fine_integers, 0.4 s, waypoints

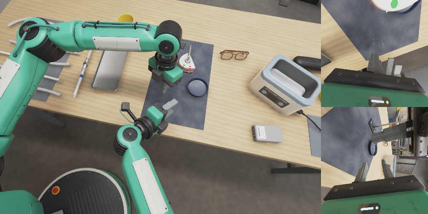R 665 217 897, 86 33 -40, 35 20 91, 40. L 663 290 903, -13 -20 -97, 35 -93 14, 0. Camera 527 34 1461, 17 33 -93, 91 -41 2
66467,21728,89674,11932,18447,11587,4000,66342,28960,90305,29102,5087,-2500,0

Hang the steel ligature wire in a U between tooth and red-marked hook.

66468,21744,89672,11930,18447,11589,4000,66441,27660,90397,28533,7356,-2993,0
